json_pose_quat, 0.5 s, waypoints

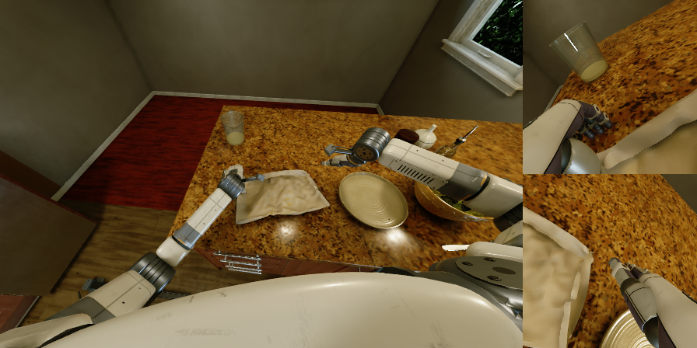R 454 -353 1048, -34 6 -94, 92 -16 -34, 29, tips 56 104 74, 26 143 97, 4 153 101, -17 145 97, -40 123 85. L 588 3 941, 18 -13 -98, -98 -5 -17, 88, tips 16 12 120, 21 -91 125, 4 -91 125, -13 -92 122, -27 -91 109. Base. Head -9 53. Camera 122 -12 1598, 59 -9 -80, -16 -99 0
{"right": {"position": [0.454, -0.353, 1.048], "rotation": [0.134, -0.755, -0.632, 0.112], "gripper": 0.029, "thumb": [0.056, 0.104, 0.074], "index": [0.026, 0.143, 0.097], "middle": [0.004, 0.153, 0.101], "ring": [-0.017, 0.145, 0.097], "little": [-0.040, 0.123, 0.085]}, "left": {"position": [0.588, 0.003, 0.941], "rotation": [0.014, -0.717, 0.688, -0.111], "gripper": 0.088, "thumb": [0.016, 0.012, 0.120], "index": [0.021, -0.091, 0.125], "middle": [0.004, -0.091, 0.125], "ring": [-0.013, -0.092, 0.122], "little": [-0.027, -0.091, 0.109]}, "base": [0.000, 0.000, 0.000], "head": [-0.159, 0.926]}

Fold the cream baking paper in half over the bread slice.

{"right": {"position": [0.454, -0.353, 1.047], "ring": [-0.018, 0.145, 0.097]}, "left": {"position": [0.598, 0.004, 0.934], "rotation": [-0.017, -0.719, 0.690, -0.081], "gripper": 0.081, "thumb": [0.011, 0.004, 0.121], "middle": [0.004, -0.090, 0.125], "little": [-0.028, -0.093, 0.108]}, "head": [-0.161, 0.926]}
